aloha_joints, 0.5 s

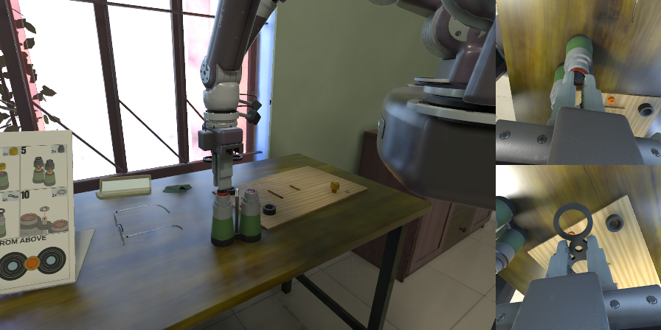R joints -7 55 11 80 0 35 -37, 528 -130 159, -1 0 -100, 70 -72 0, 22. L joints -25 41 32 80 0 28 84, 441 8 147, -1 0 -100, 86 -51 -1, 12. Torso joints 789. Base. Camera 133 481 382, 44 -84 -33, -88 -47 3
[-0.444, 0.712, 0.558, 1.393, 0.007, 0.486, 1.471, 0.13, -0.128, 0.957, 0.192, 1.389, -0.005, 0.610, -0.637, 0.24, 0.789, 0.000, 0.000, 0.000]

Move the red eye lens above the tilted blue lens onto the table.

[-0.446, 0.743, 0.560, 1.372, 0.008, 0.473, 1.473, 0.13, -0.128, 0.958, 0.192, 1.387, -0.004, 0.611, -0.638, 0.00, 0.789, 0.000, 0.000, 0.000]
